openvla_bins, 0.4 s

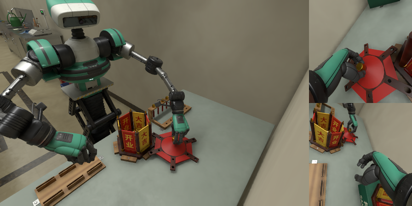R -242 185 543, 1 82 57, 97 -14 18, 28, tips 15 25 124, 24 68 125, 6 68 125, -10 40 66, -21 40 60. L 105 187 841, -8 83 55, -23 -56 80, 20, tips 14 -29 124, 24 -64 126, 6 -64 125, -10 -42 57, -22 -42 51. Base. Camera 689, -1 -83 -55

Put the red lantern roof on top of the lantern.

128 128 128 128 128 128 75 128 128 128 128 128 128 128 128 128 128 128 128 128 128 128 131 120 122 128 128 127 14 128 128 128 128 128 128 128 128 128 127 127 127 128 128 128 128 128 128
